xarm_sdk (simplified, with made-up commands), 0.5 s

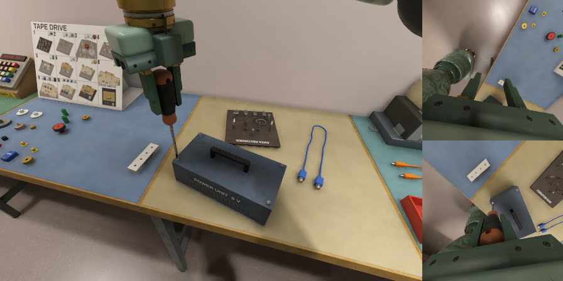R 488 81 1081, 0 1 -100, 69 -72 0, 33. L 439 362 1123, -1 -1 -100, 100 0 -1, 50. Base. Head 0 43. Camera 206 0 1251, 73 0 -68, 0 -100 0
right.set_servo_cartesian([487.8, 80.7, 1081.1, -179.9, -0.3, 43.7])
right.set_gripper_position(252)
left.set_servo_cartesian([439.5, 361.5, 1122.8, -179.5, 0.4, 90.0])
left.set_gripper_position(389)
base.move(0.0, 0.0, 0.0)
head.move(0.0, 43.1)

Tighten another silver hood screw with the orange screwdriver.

right.set_servo_cartesian([485.2, 80.8, 1081.8, -180.2, -0.2, 106.3])
right.set_gripper_position(0)
left.set_servo_cartesian([439.3, 361.4, 1122.9, -179.5, 0.4, 90.0])
